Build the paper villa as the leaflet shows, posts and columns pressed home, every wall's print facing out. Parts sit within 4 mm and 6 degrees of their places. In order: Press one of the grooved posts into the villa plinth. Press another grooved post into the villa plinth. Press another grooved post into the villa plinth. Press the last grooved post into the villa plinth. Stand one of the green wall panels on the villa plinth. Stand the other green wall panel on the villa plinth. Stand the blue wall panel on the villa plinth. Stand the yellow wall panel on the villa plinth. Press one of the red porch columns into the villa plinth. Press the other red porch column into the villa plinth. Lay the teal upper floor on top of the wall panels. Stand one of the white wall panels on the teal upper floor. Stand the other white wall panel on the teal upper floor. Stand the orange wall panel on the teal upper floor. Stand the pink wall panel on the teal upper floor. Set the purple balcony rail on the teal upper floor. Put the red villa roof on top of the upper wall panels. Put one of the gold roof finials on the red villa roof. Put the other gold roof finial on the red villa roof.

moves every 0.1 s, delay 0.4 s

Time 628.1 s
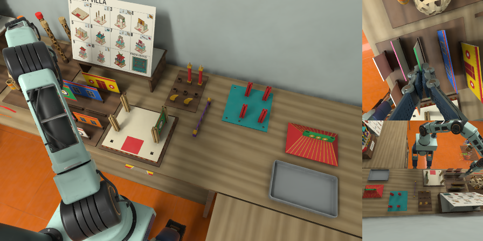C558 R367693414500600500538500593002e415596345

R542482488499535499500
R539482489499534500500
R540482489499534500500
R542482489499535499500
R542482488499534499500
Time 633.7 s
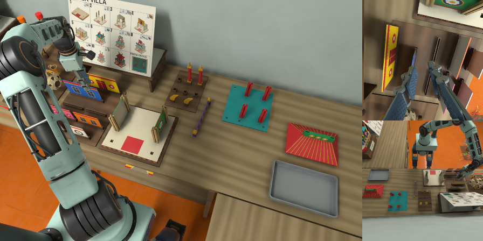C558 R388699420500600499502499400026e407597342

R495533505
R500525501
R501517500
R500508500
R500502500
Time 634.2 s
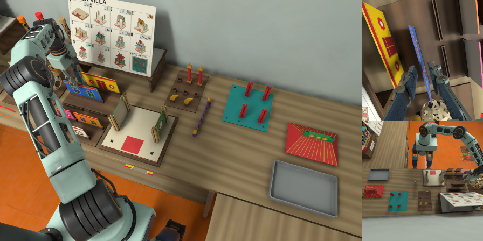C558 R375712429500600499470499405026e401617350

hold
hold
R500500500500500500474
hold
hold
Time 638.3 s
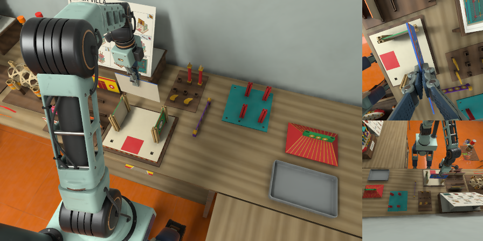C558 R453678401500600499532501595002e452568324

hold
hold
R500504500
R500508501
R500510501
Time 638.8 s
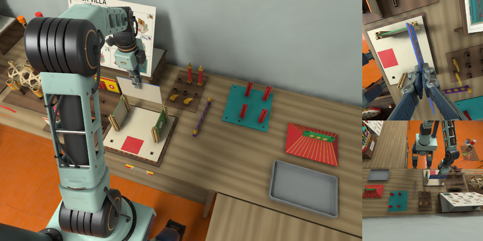C558 R453680401500600499530501595002e452569324

R500510500501500500500
R500510499
R500511500
R500516500
R500522500
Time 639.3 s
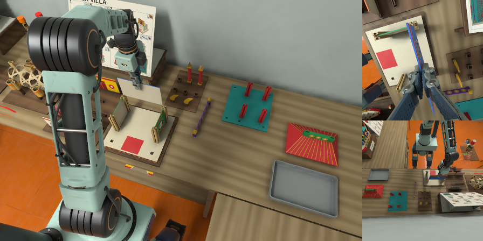C558 R453684401500600499530501595002e453570326

R500529500
R500535500
R500537500501500501500
R500536500
R500530500
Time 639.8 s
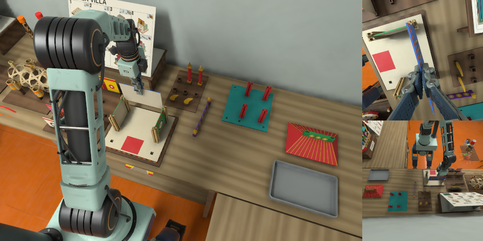C558 R453693401500600499530501595002e453573331

R500521500
R500510499
hold
R500500500
hold
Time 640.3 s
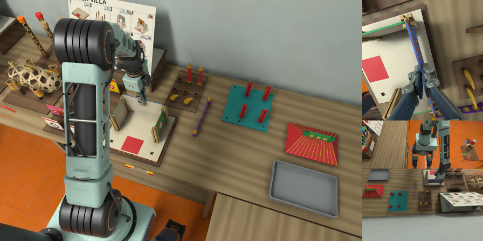C558 R453711401500600500530500595002e454580339

R500500500500500500520
hold
hold
hold
hold
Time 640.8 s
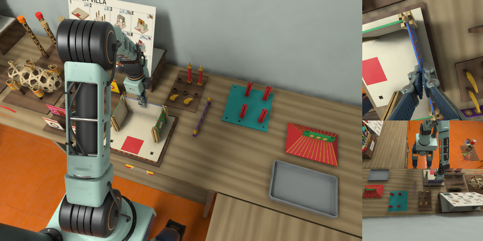C558 R453713401500600500530500595002e454580339

hold
R500498500
R500490500
R498480501
R488468508
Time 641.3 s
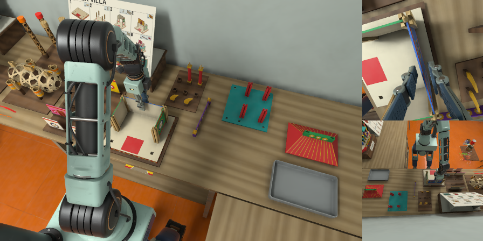C558 R453713400500600500530500595026e454580339

R476463516e485492492
R462471525
R452485530
R448496534
R447501535
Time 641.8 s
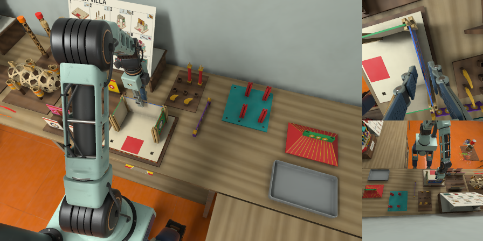C558 R450702403500600500530500595026e451576335

R447504534500500500500
R448506533
R448508533
R450510533
R456518530501500500500
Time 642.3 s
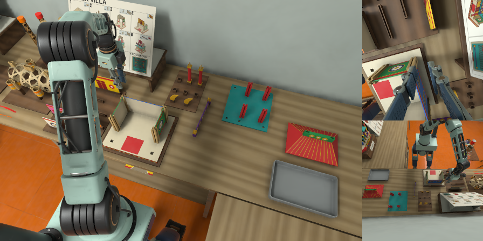C558 R424696421500600499530501595026e439588347

R464527524
R479533514
R493533506
R500525502
R501517501
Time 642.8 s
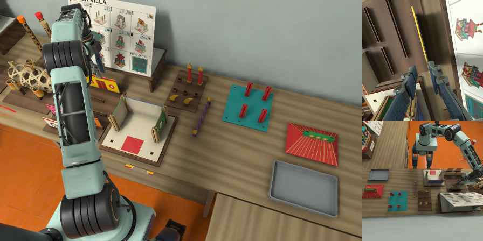C558 R399703439501600498530501595026e424616360

R500509501
hold
hold
hold
R500500500500500500474
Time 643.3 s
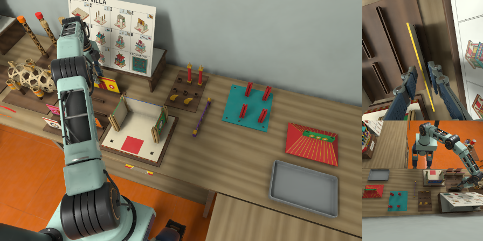C558 R395717441501600499530501595026e423625362

hold
hold
hold
hold
hold
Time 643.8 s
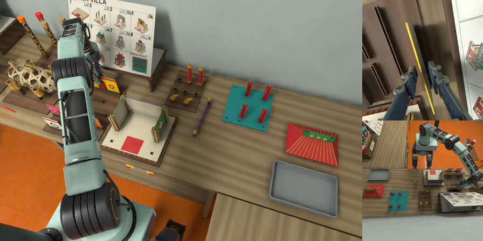C558 R395717441500600499530500595018e423625362

R500497500
R501482499
R502464497
R509450489
R516446480
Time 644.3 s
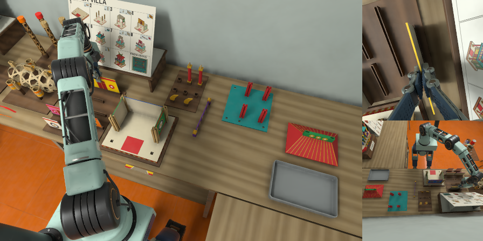C558 R395717441500600499530501595002e423624362

R522445472
R526448468
R529453464
R532461460
R536477455498500500500
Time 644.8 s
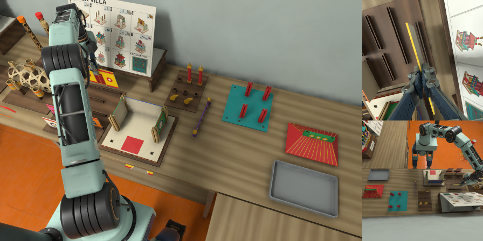C558 R400695435500600500530500595002e428599353

R540491451
R542498449
R541499448
R542500448
R541500450
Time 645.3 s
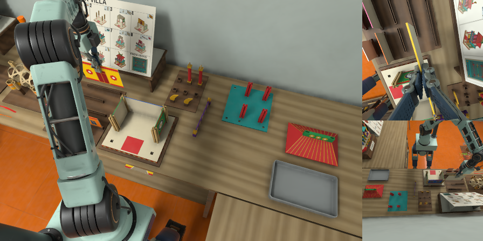C558 R416675413500600500530500595002e440573331

R538503453
R533506459
R521511474
R509514489
R503511498
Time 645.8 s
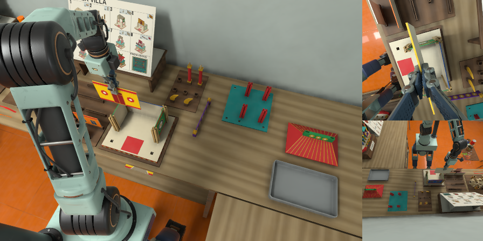C558 R437675384499600500531500595002e447560307

hold
hold
hold
R500504500
R500509499
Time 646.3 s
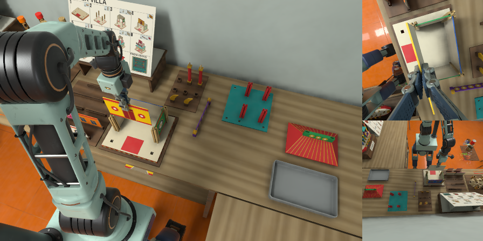C558 R445680374500600499530501595002e448559304

R500510499
R499509500
R500510501
R500512500
R500516500
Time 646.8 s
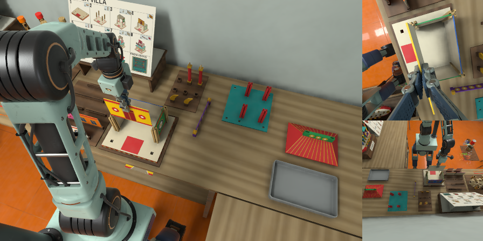C558 R445683374500600499530501595002e448560306

R500522500e496506513
R500530500e496508519
R500535500
R500537500
R500537500
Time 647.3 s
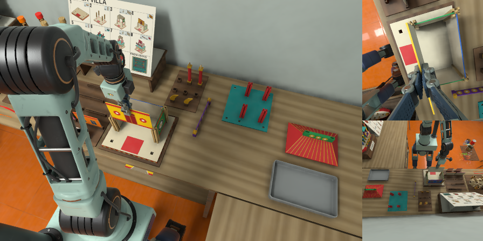C558 R445690374500600499531501595002e448562311

R500529500
R500520500
R500510499
R500503500
hold
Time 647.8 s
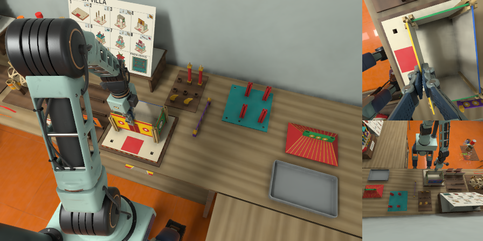C558 R445709374500600498531501595002e448569325

hold
R500500500500500500532
hold
hold
hold
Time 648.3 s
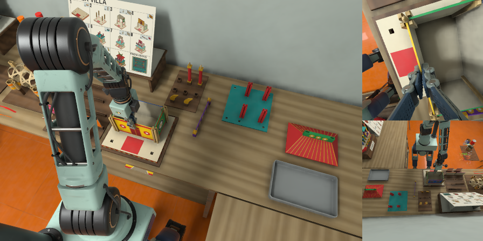C558 R445713374500600499531501595002e448570327

hold
hold
R500494500
R500484500
R503471504500502500500
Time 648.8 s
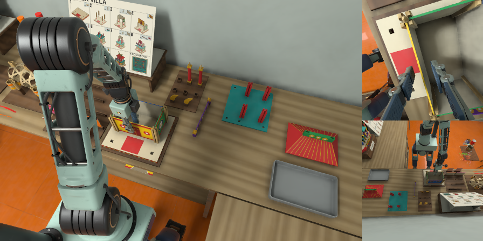C558 R445713374500600499531501595038e448570327

R509459513500504500500
R519462527500510501500
R530477542501519503500
R536490552501526503500
R538495554502530503500
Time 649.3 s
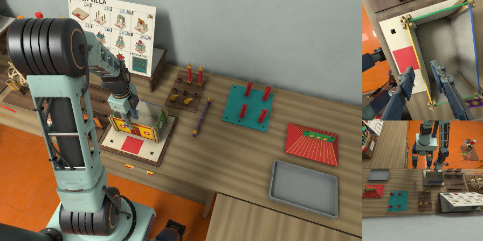C558 R447701377500600499533500594038e449565319

R537495553503533503500
R538494553505536503500
R537495553505536502500
R537495552505536502500e503523526
R537494553506536501500
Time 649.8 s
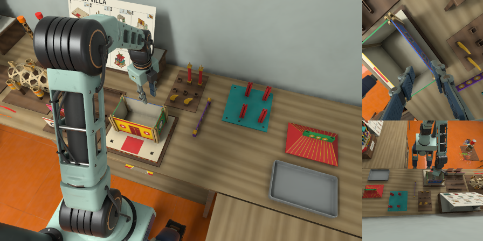C558 R466693402495600503574501567038e456573330

R537494554506535500500
R537494553506532500500
R538494554505528499500
R533506546504522499500
R523528533503514499500
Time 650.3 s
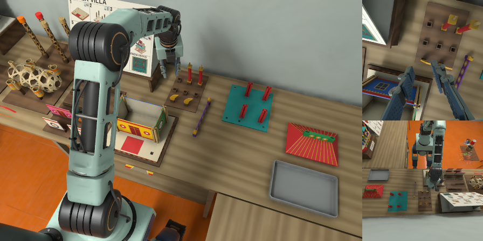C558 R487690431498599514600501506038e459587345

R513541520503507499500
R505542509
R500534502
R499525499
R499514500
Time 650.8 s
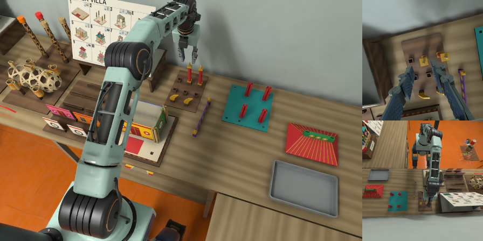C558 R503698451505598518596500471038e466612359

hold
R500501500
hold
hold
R500500500500500500462
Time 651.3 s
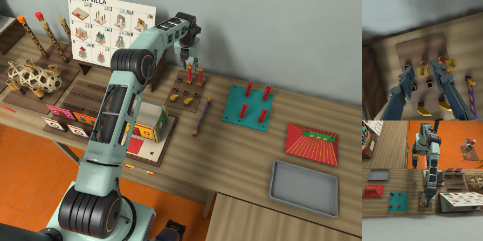C558 R503710451506598519596500471038e467616360

hold
hold
hold
hold
hold
R500491500
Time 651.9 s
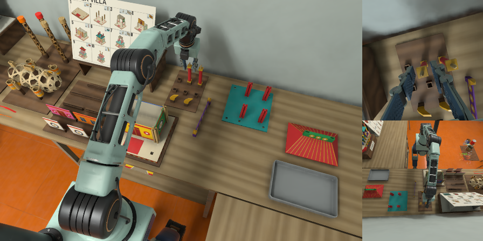C558 R503710451506598519596500471026e467616360

R500475500
R493463492500503500500
R480461479500507500500
R469465468500511500500
R463471461499515500500
